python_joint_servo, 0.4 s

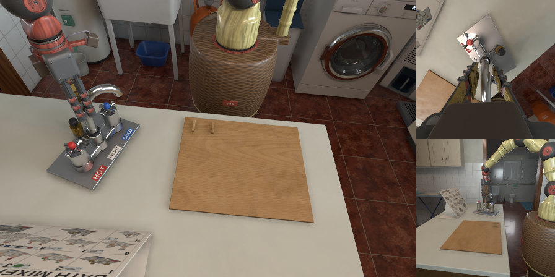R joints 41 17 30 74 0 59 8, 510 -417 196, 0 0 -100, -75 -66 0, 36. Torso joints 205. Camera 952 -96 686, -60 1 -80, -5 100 5
arm.servo_j([0.717, 0.289, 0.530, 1.291, 0.000, 1.031, 0.134])
arm.gripper.move(0.036)
torso.move(0.205)

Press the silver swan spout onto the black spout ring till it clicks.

arm.servo_j([0.713, 0.295, 0.537, 1.294, 0.001, 1.015, 0.146])
